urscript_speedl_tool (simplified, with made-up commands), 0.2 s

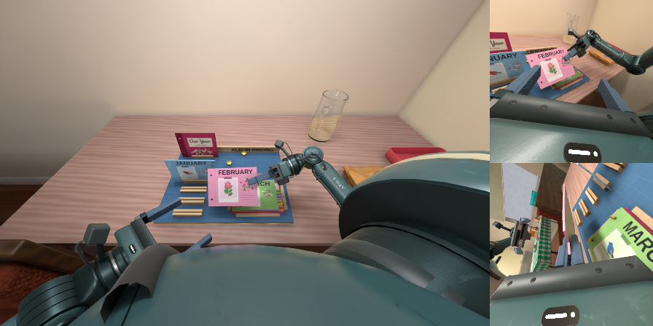R 22 432 327, -93 30 -23, 8 75 66, 3. L -122 349 156, 68 20 70, 72 -1 -70, 110. Base. Head -27 46. Camera 1332, 0 72 69, 100 0 0

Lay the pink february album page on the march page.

right: speedl(in_tool([-0.022, 0.057, -0.111, 0.22, -0.06, 0.67]), a=5)
right: rq_move(253)
left: speedl(in_tool([0.000, 0.000, 0.000, 0.00, 0.00, 0.00]), a=5)
left: rq_move(0)
set_base([0.000, 0.000, 0.00])
set_head([0.00, 0.00])
